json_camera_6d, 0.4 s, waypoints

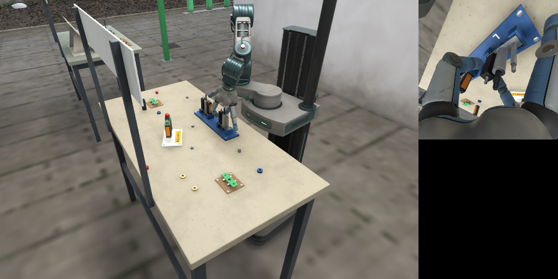R 61 -128 1273, -15 61 78, -86 31 -41, 35, tips 0 -27 157, 117 0 144, 0 27 157, -116 0 144. Base. Camera 732, -2 -81 -58
{"arm": {"position": [0.061, -0.128, 1.273], "rotation": [0.495, 0.725, -0.479, -0.857, 0.314, -0.409], "gripper": 0.035, "thumb": [0.000, -0.027, 0.157], "index": [0.117, 0.000, 0.144], "middle": [0.000, 0.027, 0.157], "ring": [-0.116, 0.000, 0.144]}, "base": [0.000, 0.000, 0.000]}

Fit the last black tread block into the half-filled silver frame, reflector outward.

{"arm": {"position": [0.060, -0.169, 1.244], "rotation": [0.495, 0.725, -0.479, -0.857, 0.314, -0.409], "gripper": 0.042, "thumb": [0.000, -0.030, 0.157], "index": [0.124, 0.000, 0.138], "middle": [0.000, 0.031, 0.157], "ring": [-0.123, 0.000, 0.139]}, "base": [0.000, 0.000, 0.000]}
